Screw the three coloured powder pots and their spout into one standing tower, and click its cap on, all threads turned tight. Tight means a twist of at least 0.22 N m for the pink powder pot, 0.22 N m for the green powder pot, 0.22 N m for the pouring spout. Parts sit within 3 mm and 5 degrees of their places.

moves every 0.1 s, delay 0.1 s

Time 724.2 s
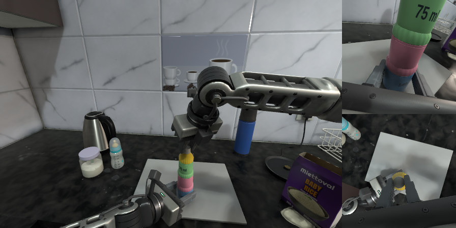C520 R512562339483590540592499540028e592521306 L515601341572525565567500426052e416575267

R500500500
hold
R500499500
R501493498 L497498498
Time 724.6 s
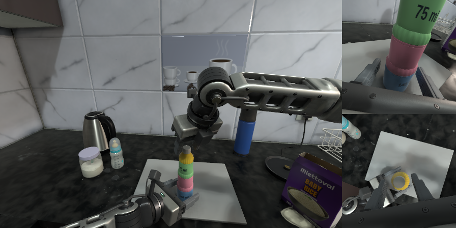C520 R512562339483591539591500541052e593521306 L515601341572525565567500426076e416575267

R502486494 L493495494
R506477484e505489492 L487490488
R512471474 L483486483
R516474464 L480484481
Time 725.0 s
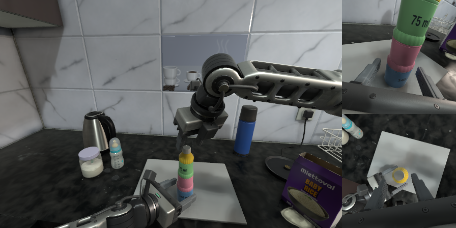C520 R514555334483591539591500541052e594518305 L512598338572525565567500426076e413574265

R517482461 L481485482
R513489469 L485489487
R509494481 L491493492
R504498491 L496497496
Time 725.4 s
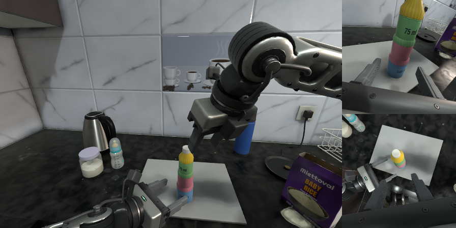C520 R520548321483590539591500541052e599516299 L504592331572525565567500426076e403569261

hold
hold
hold
hold
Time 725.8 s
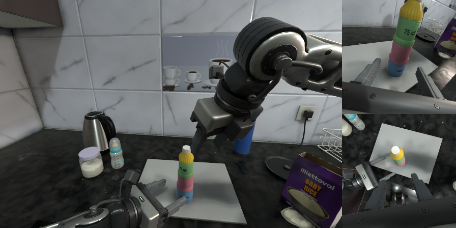C520 R521547319483591539591500541052e600516299 L504592330572525565567500426076e402568260

hold
hold
hold
hold
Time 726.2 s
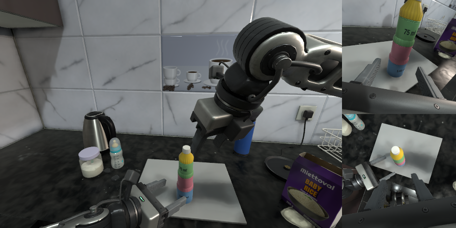C520 R521548319483591539591500541052e600516299 L504592331572525565567500426076e402568260

hold
hold
hold
hold
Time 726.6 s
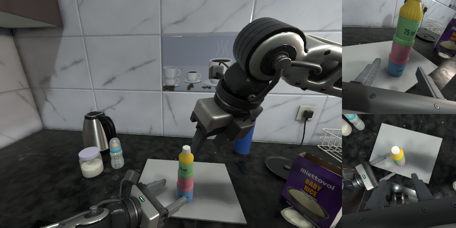C520 R521548319483591539591500541052e600516299 L504592331572525565567500426076e402568260

hold
hold
hold
hold
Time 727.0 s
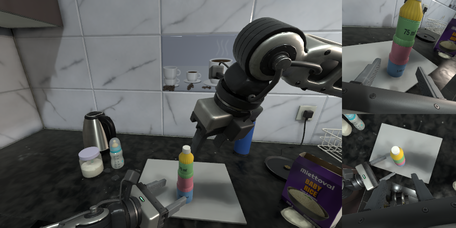C520 R521548319483591539591500541052e600516299 L504592331572525565567500426076e402568260

done
